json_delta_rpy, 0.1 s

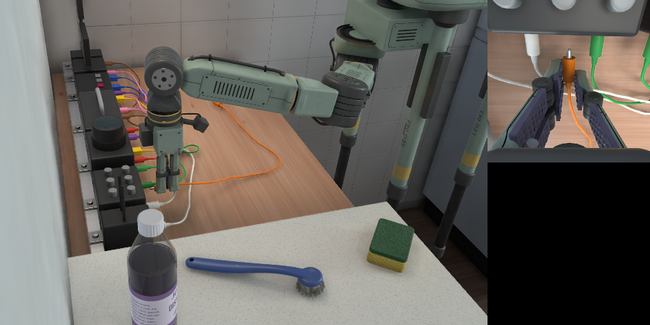R 787 247 70, 0 -1 -100, 2 -100 1, 12. Base. Camera 967 1104 714, -31 -77 -56, -94 33 7

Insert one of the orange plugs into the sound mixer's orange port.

{"arm": {"position": {"x": 2.2, "y": 1.1, "z": -3.1}, "grip": 0.00}}
